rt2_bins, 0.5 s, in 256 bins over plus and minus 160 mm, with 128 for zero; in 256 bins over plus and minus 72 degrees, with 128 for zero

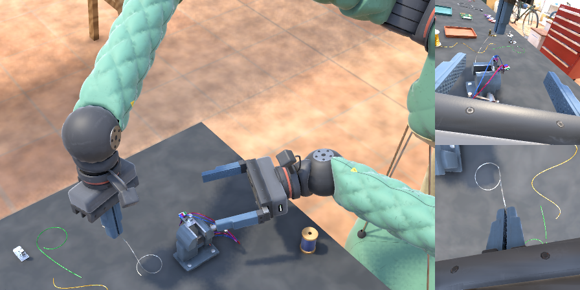R 953 -272 901, 1 9 -100, 99 13 3, 2. L 783 -191 904, 83 -54 -11, -54 -84 0, 110. Camera 1305 328 1724, -52 -51 -68, -70 71 0

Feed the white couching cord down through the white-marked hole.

0 85 166 154 190 130 114 242 128 128 128 128 128 128 0
